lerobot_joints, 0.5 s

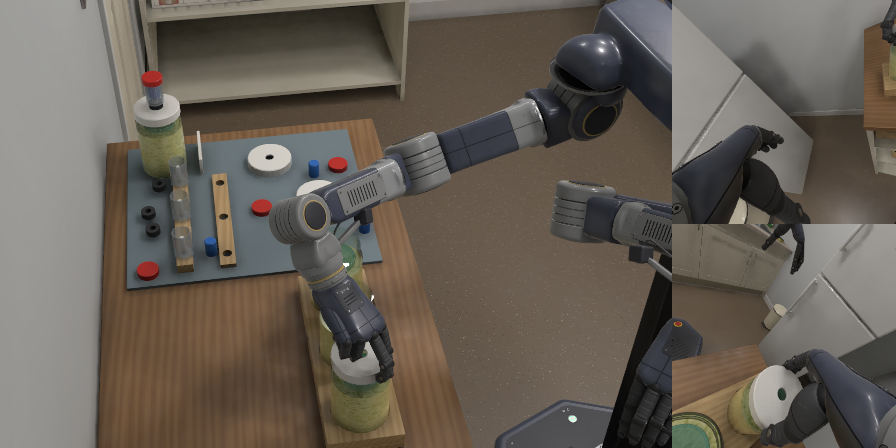R joints 11 82 -50 33 88 -98 -79, 610 -83 1031, 0 0 -100, -19 98 0, 84, tips 15 -3 125, 23 97 127, 6 96 125, -10 42 56, -22 41 51. L joints -59 80 57 138 -77 -97 -50, 355 237 1084, 0 0 -100, -94 -34 0, 96, tips 15 12 123, 21 -106 124, 4 -106 125, -13 -107 122, -28 -104 102. Torso joints 593. Base. Camera 1146 697 2158, -39 -62 -67, -84 54 0
{"right_j1.pos": 10.8, "right_j2.pos": 81.8, "right_j3.pos": -49.9, "right_j4.pos": 33.4, "right_j5.pos": 88.5, "right_j6.pos": -98.1, "right_j7.pos": -78.7, "right_grip.pos": 88, "right_thumb_x.pos": 15.0, "right_thumb_y.pos": -2.6, "right_thumb_z.pos": 124.6, "right_index_x.pos": 23.4, "right_index_y.pos": 97.4, "right_index_z.pos": 126.7, "right_middle_x.pos": 6.4, "right_middle_y.pos": 96.3, "right_middle_z.pos": 125.3, "right_ring_x.pos": -10.4, "right_ring_y.pos": 42.1, "right_ring_z.pos": 56.1, "right_little_x.pos": -21.8, "right_little_y.pos": 41.4, "right_little_z.pos": 51.3, "left_j1.pos": -59.4, "left_j2.pos": 80.4, "left_j3.pos": 57.2, "left_j4.pos": 137.7, "left_j5.pos": -77.0, "left_j6.pos": -97.3, "left_j7.pos": -50.2, "left_grip.pos": 100, "left_thumb_x.pos": 15.1, "left_thumb_y.pos": 12.0, "left_thumb_z.pos": 123.1, "left_index_x.pos": 21.1, "left_index_y.pos": -105.7, "left_index_z.pos": 124.2, "left_middle_x.pos": 4.0, "left_middle_y.pos": -106.2, "left_middle_z.pos": 125.3, "left_ring_x.pos": -12.5, "left_ring_y.pos": -106.9, "left_ring_z.pos": 121.5, "left_little_x.pos": -28.1, "left_little_y.pos": -104.4, "left_little_z.pos": 102.2, "t1.pos": 593.0, "forward.pos": 0.0, "left.pos": 0.0, "turn_left.pos": 0.0}

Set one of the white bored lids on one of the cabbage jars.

{"right_j1.pos": 24.0, "right_j2.pos": 71.2, "right_j3.pos": -54.7, "right_j4.pos": 70.2, "right_j5.pos": 68.0, "right_j6.pos": -78.6, "right_j7.pos": -16.3, "right_grip.pos": 72, "right_thumb_x.pos": 16.4, "right_thumb_y.pos": 34.9, "right_thumb_z.pos": 123.2, "right_index_x.pos": 22.5, "right_index_y.pos": 82.9, "right_index_z.pos": 129.3, "right_middle_x.pos": 6.4, "right_middle_y.pos": 75.4, "right_middle_z.pos": 123.7, "right_ring_x.pos": -10.6, "right_ring_y.pos": 42.4, "right_ring_z.pos": 55.7, "right_little_x.pos": -21.0, "right_little_y.pos": 40.5, "right_little_z.pos": 52.0, "left_j1.pos": -59.3, "left_j2.pos": 80.5, "left_j3.pos": 57.1, "left_j4.pos": 137.5, "left_j5.pos": -77.2, "left_j6.pos": -97.3, "left_j7.pos": -50.2, "left_grip.pos": 100, "left_thumb_x.pos": 15.1, "left_thumb_y.pos": 12.0, "left_thumb_z.pos": 123.1, "left_index_x.pos": 21.1, "left_index_y.pos": -105.7, "left_index_z.pos": 124.2, "left_middle_x.pos": 4.0, "left_middle_y.pos": -106.2, "left_middle_z.pos": 125.3, "left_ring_x.pos": -12.5, "left_ring_y.pos": -106.9, "left_ring_z.pos": 121.5, "left_little_x.pos": -28.1, "left_little_y.pos": -104.4, "left_little_z.pos": 102.2, "t1.pos": 591.9, "forward.pos": 0.0, "left.pos": 0.0, "turn_left.pos": 0.0}
